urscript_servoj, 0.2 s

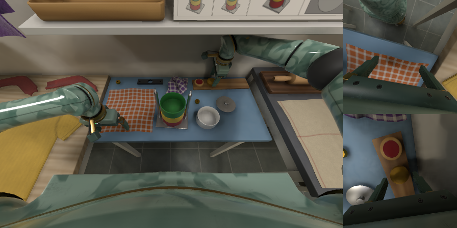R joints 94 31 -100 66 -118 84 -76, 632 -235 49, 11 0 -99, 99 -1 11, 67. L joints 66 64 -78 135 100 -106 106, 345 249 45, -1 0 -100, -5 100 0, 110. Torso joints 268. Base. Camera 161 0 505, 48 0 -88, -1 -100 0
servoj([1.6350, 0.5345, -1.7412, 1.1557, -2.0599, 1.4578, -1.3290]) # right
rq_move(100) # right
servoj([1.1514, 1.1150, -1.3529, 2.3574, 1.7453, -1.8470, 1.8573]) # left
rq_move(0) # left
set_torso([0.268])
set_base([0.000, 0.000, 0.0000])

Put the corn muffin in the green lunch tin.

servoj([1.6175, 0.5284, -1.7400, 1.1432, -2.0639, 1.4386, -1.3215]) # right
set_base([0.000, 0.000, 0.0005])
